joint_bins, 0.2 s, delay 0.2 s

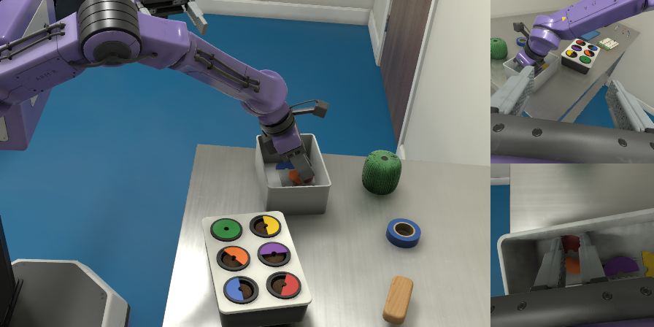R joints 125 4 25 79 119 33 33, 675 -118 28, 48 5 -88, 11 -99 0, 22. L joints 142 67 53 144 65 13 44, 408 27 256, 46 -85 -25, -87 -49 5, 94. Torso joints 680. Camera 496 -1205 869, 4 79 -61, 100 -1 5

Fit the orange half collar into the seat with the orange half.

127 127 128 127 128 127 129 59 128 128 128 128 128 128 128 255 128
